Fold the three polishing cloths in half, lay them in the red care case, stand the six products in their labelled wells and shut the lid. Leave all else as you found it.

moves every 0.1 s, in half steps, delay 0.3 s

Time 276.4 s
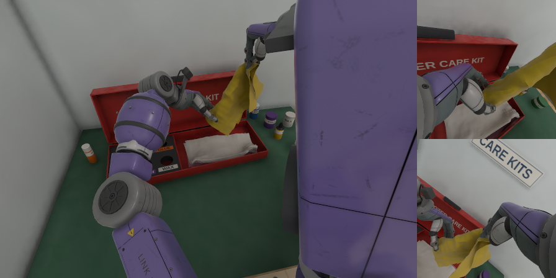C543 R527557385487594532462466586000t511551618i520540621m502559625r487547622e605559366 L505601388574565487504476403039t515482624i521428625m504428625r488425622e464588299

Lt500495500i500505500m500505500r500505500
Lt500495500i500505500m500505500r500505500
Lt500495500i500505500m500506500r500505500
Lt500495500i500505500m500506500r500505500
Lt500495500i500505500m500506500r500505500
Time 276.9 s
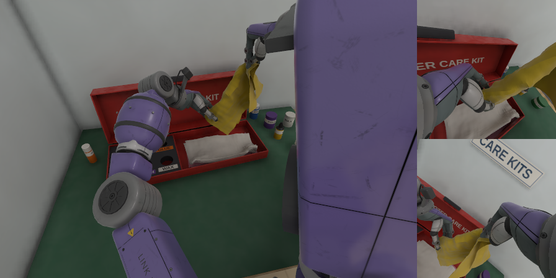C543 R527557385487594532462466586000t511551618i520540621m502559625r487547622e605559366 L505601388574565487504476403023t515475625i521437625m504437626r487434621e464588299

Lt500495500i500506500m500506500r500505500
Lt500495500i500506500m500506500r500505500
Lt500495500i500506500m500506500r500505500
Lt500495500i500506499m500506500r500505500
Lt500494499i500506498m500504499r500505500
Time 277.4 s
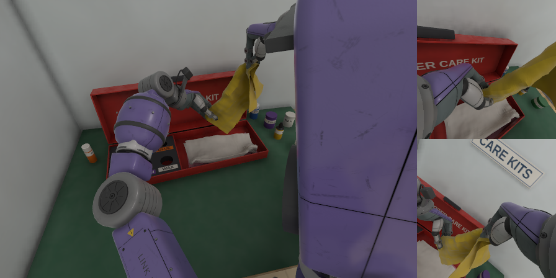C543 R527557385487594532462466586000t511551618i520540621m502559625r487547622e605559366 L505601388574565487504476403006t515467625i521445626m504447626r487442622e464588299

Lt500492499r500505500
Lt500489497i499506498m501505498r500506500
Lt503473489i497516494m501510495
Lt505459477i496525487m502514491
Lt506454473i494527485m503515491
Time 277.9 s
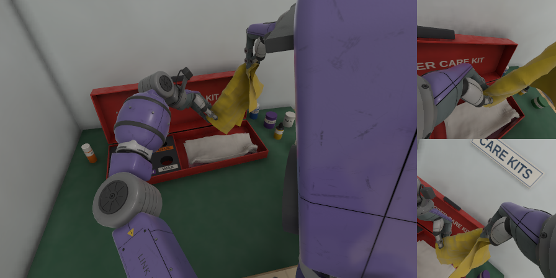C543 R527557385487594532462466586000t511551618i520540621m502559625r487547622e605559366 L505601388574565487504476403000t515464625i522449626m503451627r487450622e464588299

Li493524487
Li495525486
hold
Lt508456474i495526485
hold
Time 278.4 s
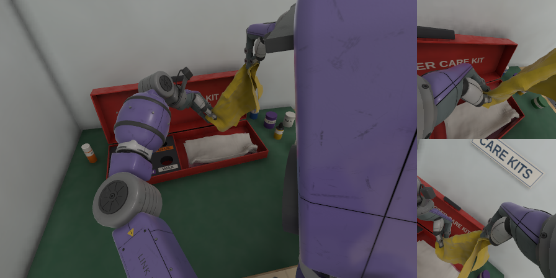C543 R527557385487594532462466586000t511551618i520540621m502559625r487547622e605559366 L505601388574565487504476403000t513462624i522452625m503452626r487453622e464587299

hold
hold
hold
hold
hold
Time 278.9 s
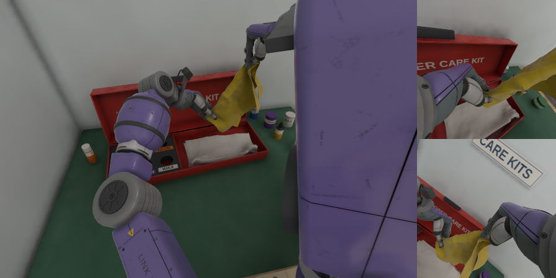C543 R527557385487594532462466586000t511551618i520540621m502559625r487547622e605559366 L505601388574565487504476403000t513461624i522451625m503452626r487453622e464587299

hold
hold
hold
hold
hold
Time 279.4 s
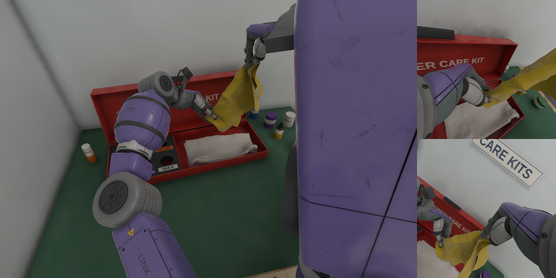C543 R527557385487594532462466586000t511551618i520540621m502559625r487547622e605559366 L505601388574565487504476403000t513461624i522451625m503452626r487453622e464587299

hold
hold
hold
hold
hold
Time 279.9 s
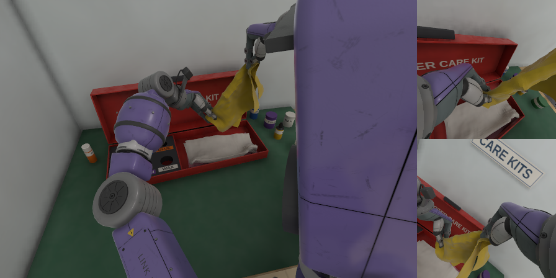C543 R527557385487594532462466586000t511551618i520540621m502559625r487547622e605559366 L505601388574565487504476403000t513461624i522451625m503452626r487453622e464587299

hold
R502502502 L495496497501498504500
R503506504 L489492494501496508500
R503510506498500500500 L482488491502494514500
R505512507 L478484489503494518500
R505514507498498500500 L478482489503492520500
R505516507498498500500 L480484489503492520500
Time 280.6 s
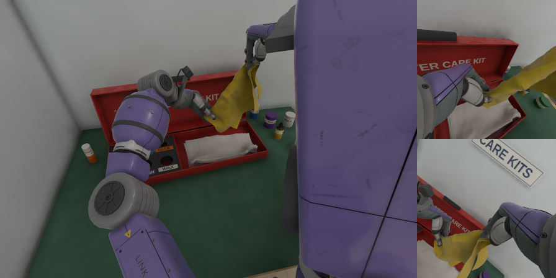C543 R528557385487594532462466586000t511551618i520540621m502559625r487547622e606559366 L504601387573568488506477403000t513461624i522451625m503452626r487453622e463587299

R505518507498500498500 L482484489503494520500
R505520507498500498500 L482486491503494520500
R503520508498500498500 L482486491503494520500
R504520510 L484488490503494520500
R504520510498500500500 L487488492505494519500
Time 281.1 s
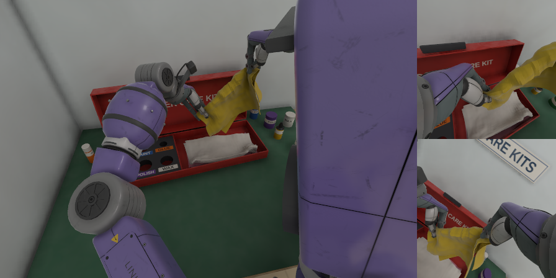C543 R529562387487595529461468586000t511551618i520540621m502559625r487547622e608562366 L497597385559580495516482403000t513461624i522451625m503452626r487453622e459581295

R506520509496500501500 L487488492505494519500
R505520507496500499500 L487486492505496519500
R505522507 L489488492505496519500e494474487
R504524510498500498500 L491490493506496521500
R504524510 L491488493506494521500
